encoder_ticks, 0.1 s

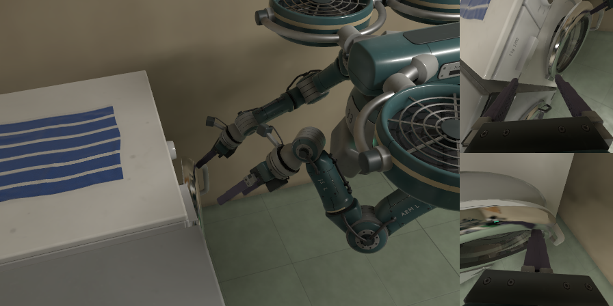R joints 10 41 -22 79 13 -44 -119, 424 -384 572, 61 -24 -75, -53 -83 -17, 0. L joints 38 -2 -33 114 13 -105 159, 416 -4 817, 59 -29 -75, -77 -50 -41, 80. Torso joints 377. Camera 610 690 1595, -19 -72 -67, -96 28 -2
2156,2509,1793,2947,2196,1551,697,0,2484,2026,1671,3344,2199,851,3856,80,377

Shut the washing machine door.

2221,2486,1770,2866,2208,1576,666,0,2484,2027,1671,3344,2199,851,3855,80,377
